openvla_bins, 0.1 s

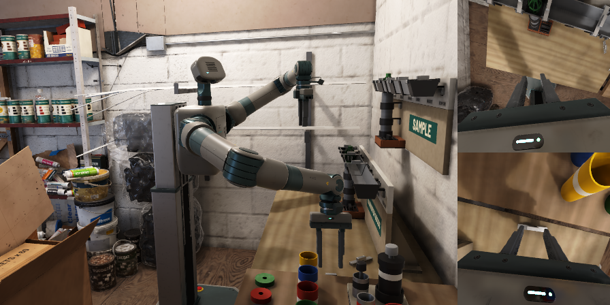R 332 363 1192, 0 100 -1, -99 0 14, 53. L 357 -139 1749, 3 98 18, 17 17 -97, 36. Base. Camera 640, -3 -98 -18

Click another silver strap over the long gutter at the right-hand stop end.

128 128 128 128 128 128 106 128 128 128 128 128 128 71 128 128 128
